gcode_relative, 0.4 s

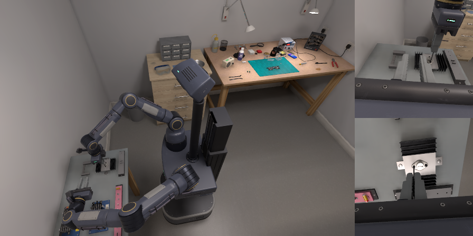R 554 -36 91, 0 0 -100, -3 -100 0, 2. L 625 94 143, 1 -97 -25, -100 -1 0, 20. Base. Camera 179 595 1150, -11 -65 -75, -98 18 0

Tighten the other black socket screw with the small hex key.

T1 G91 G1 X-0.5 Y-0.3 Z-3.5 A-0.1 B0.1 C0.6 S0.0
